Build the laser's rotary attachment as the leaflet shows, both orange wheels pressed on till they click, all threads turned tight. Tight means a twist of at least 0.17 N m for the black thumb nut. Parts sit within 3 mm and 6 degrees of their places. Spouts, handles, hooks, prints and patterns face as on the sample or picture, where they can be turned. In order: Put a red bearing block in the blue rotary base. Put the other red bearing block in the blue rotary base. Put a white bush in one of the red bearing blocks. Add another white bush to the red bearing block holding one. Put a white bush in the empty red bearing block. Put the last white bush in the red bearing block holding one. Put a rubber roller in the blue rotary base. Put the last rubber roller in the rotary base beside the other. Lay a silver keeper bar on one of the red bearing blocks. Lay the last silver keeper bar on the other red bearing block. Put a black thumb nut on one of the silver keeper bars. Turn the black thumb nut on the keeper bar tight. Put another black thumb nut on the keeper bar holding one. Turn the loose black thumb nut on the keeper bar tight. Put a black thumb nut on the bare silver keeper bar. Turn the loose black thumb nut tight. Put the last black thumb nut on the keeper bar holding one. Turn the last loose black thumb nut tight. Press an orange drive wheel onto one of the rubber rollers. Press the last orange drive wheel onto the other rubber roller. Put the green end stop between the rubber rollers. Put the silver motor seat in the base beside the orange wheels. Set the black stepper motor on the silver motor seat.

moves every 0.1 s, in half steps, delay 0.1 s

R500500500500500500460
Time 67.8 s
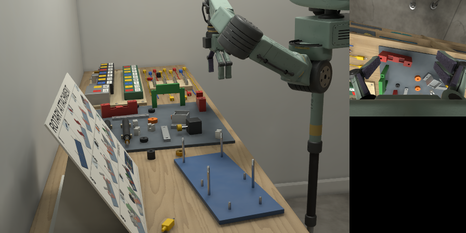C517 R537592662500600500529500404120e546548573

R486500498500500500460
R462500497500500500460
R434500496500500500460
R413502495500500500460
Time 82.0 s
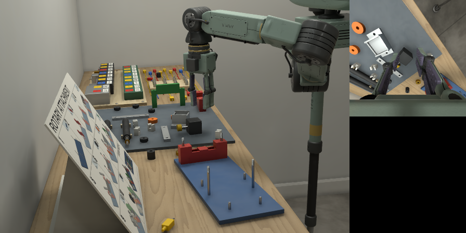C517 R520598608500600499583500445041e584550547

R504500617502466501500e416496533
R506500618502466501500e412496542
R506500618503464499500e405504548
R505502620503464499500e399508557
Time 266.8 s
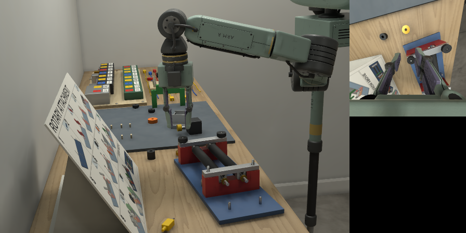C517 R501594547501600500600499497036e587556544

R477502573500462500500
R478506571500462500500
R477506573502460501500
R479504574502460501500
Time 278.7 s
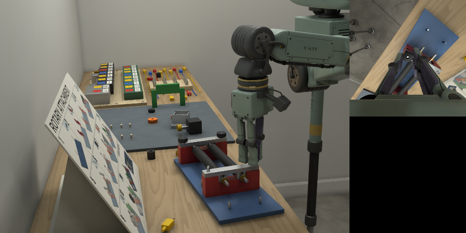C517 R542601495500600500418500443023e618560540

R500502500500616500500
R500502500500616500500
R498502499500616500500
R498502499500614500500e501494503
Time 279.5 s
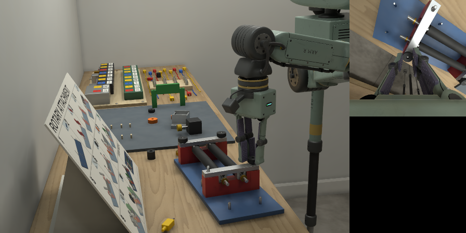C517 R542601495500600500451500587023e617563539

R497502501499614502500e504494502
R497502501499616502500e505486504
R498502499500614500500
R498502499500616500500
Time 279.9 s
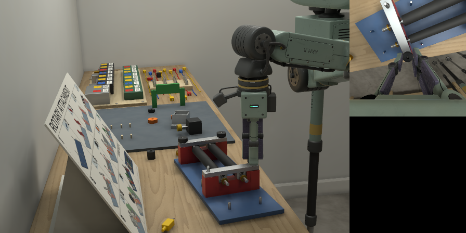C517 R542601494500600500531500595023e617562540

R497502501499614502500
R497502501499614502500e502498501
R497502501500616500500e502486505
R497502501500616500500
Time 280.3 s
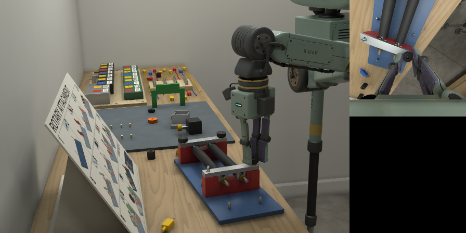C517 R542601494500600500591500542023e617562540

R499502502500616500500
R499502502500616500500
R499502502500608500510
R499502502500574500508
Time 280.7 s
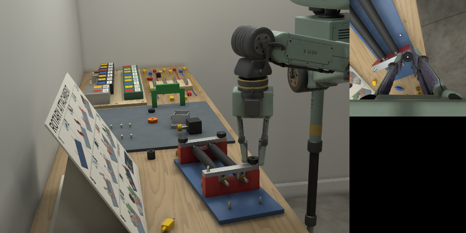C517 R542601494500600500593500462023e617563539

R499502502500534500500
R500500500500508500500
R500500500500490500500
R500500500500450500500
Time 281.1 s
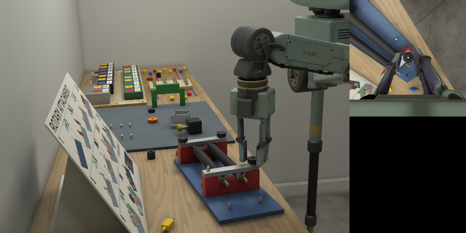C517 R542601495500600500587500451031e617564539

R500500500500408500500
R501498498500390500500
R500500500500386500500
R500500500500384500500
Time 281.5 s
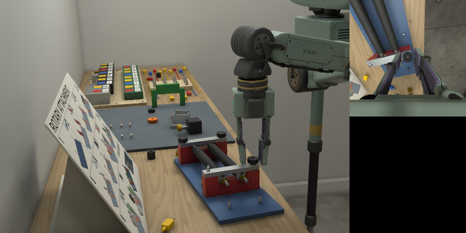C517 R542601495500600500598500520031e617562540

R500500500500382500500
R500498500500384500500
R500500500500384500500
R500500500499384502500
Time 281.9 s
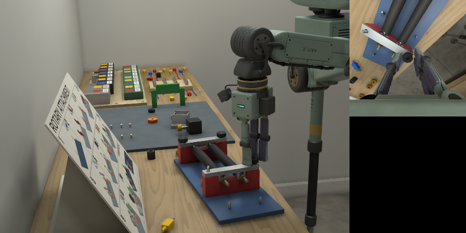C517 R542601495500600500551500586031e617559541

R500500500500384500500
R500500500500386500500
R500498500500386500500
R500500500500384500500
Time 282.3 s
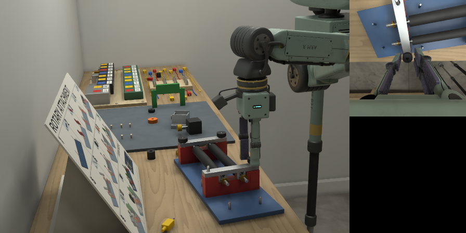C517 R542601495500600500470500595031e618556542

R501500498500386500500
R500500500500386500500
R500498500500384500500
R500498500499384502500e503500499
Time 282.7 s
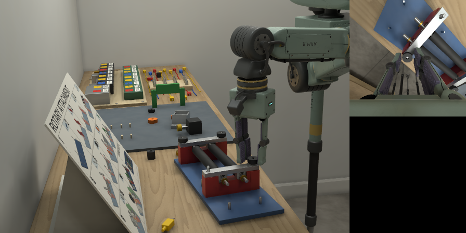C517 R542601495500600500409500543031e617552543

R500500500499386502500
R502502501502384501500
R500500500500382500500e498502499
R500498500500384500500
